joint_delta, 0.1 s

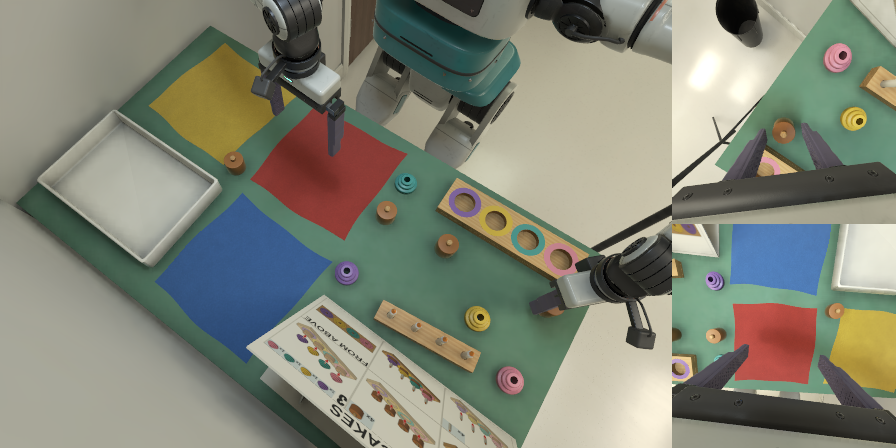R joints 98 19 -84 94 -82 98 -104, 438 -39 939, 0 0 -100, 0 -100 0, 128. L joints -16 102 1 100 99 -73 60, 375 513 822, 0 0 -100, 77 -64 0, 64. Torso joints 282. Base. Camera 749 289 1590, -28 -23 -93, -64 77 0

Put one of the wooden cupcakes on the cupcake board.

L479497506500494515503500 B500500500
